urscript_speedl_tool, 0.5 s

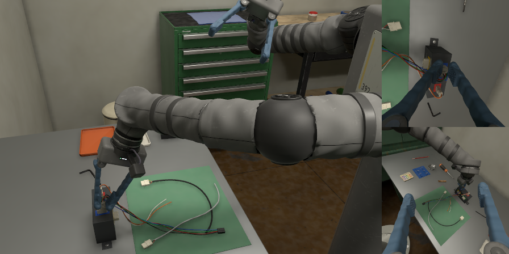R 117 223 764, -46 50 -74, -88 -37 30, 124. L -198 550 566, -36 92 -17, -88 -40 -25, 11. Camera 661, 1 51 86, 100 -1 0

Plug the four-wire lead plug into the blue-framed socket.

speedl(in_tool([0.000, 0.000, 0.000, 0.00, 0.00, 0.00]), a=5) # right
rq_move(0) # right
speedl(in_tool([0.000, 0.000, 0.000, 0.00, 0.00, 0.00]), a=5) # left
rq_move(255) # left
